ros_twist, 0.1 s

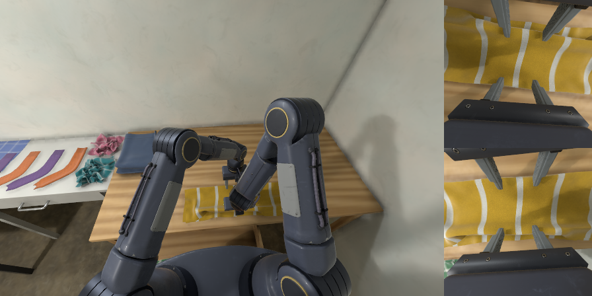R 362 -100 843, 25 0 -97, 0 -100 1, 61. L 465 -107 843, -16 0 -99, 0 100 0, 61. Base. Head -6 49. Camera 67 -8 1596, 65 -6 -76, -10 -100 0

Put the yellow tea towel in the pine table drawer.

right_twist: {linear: {x: 0.000, y: 0.000, z: 0.000}, angular: {x: 0.00, y: 0.00, z: 0.00}}
right_gripper: {position: 0.061}
left_twist: {linear: {x: 0.000, y: 0.000, z: 0.000}, angular: {x: 0.00, y: 0.00, z: 0.00}}
left_gripper: {position: 0.061}
cmd_vel: {linear: {x: 0.000, y: 0.000}, angular: {z: 0.00}}
head: {pan: 0.00, tilt: 0.00}
